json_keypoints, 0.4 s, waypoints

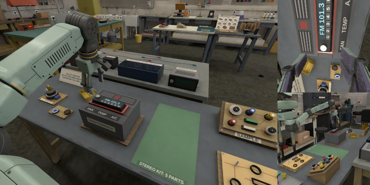R 640 364 246, 19 16 -97, -98 11 -17, 69. Base. Camera 239 28 546, 78 26 -58, 32 -95 0
{"arm": {"points": [618.1, 345.1, 362.3, 684.1, 359.5, 253.6, 596.5, 369.0, 238.4]}, "base": [0.0, 0.0, 0.000]}

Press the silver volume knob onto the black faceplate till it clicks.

{"arm": {"points": [581.1, 310.5, 386.2, 666.2, 341.8, 295.8, 582.9, 355.0, 266.1]}, "base": [-0.4, -0.3, 0.000]}
